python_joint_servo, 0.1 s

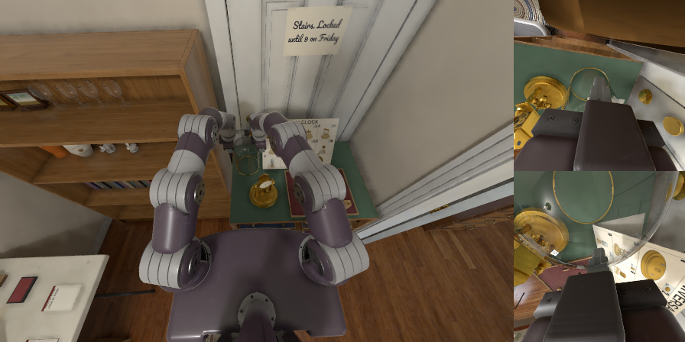R joints -18 57 22 48 -11 49 -65, 601 -68 198, 12 -10 -99, 99 0 12, 0. L joints -10 55 15 61 -8 42 105, 602 102 202, 13 9 -99, 99 -1 13, 0. Torso joints 923. Base. Camera 17 -31 907, 54 -1 -84, -3 -100 -2
right.servo_j([-0.310, 0.989, 0.381, 0.833, -0.194, 0.859, -1.139])
right.gripper.move(0.000)
left.servo_j([-0.168, 0.965, 0.266, 1.072, -0.147, 0.728, 1.840])
left.gripper.move(0.000)
torso.move(0.923)
base.move(0.000, 0.000, 0.000)

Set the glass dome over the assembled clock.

right.servo_j([-0.317, 0.842, 0.400, 0.927, -0.178, 0.886, -1.151])
left.servo_j([-0.188, 0.836, 0.267, 1.152, -0.123, 0.771, 1.839])
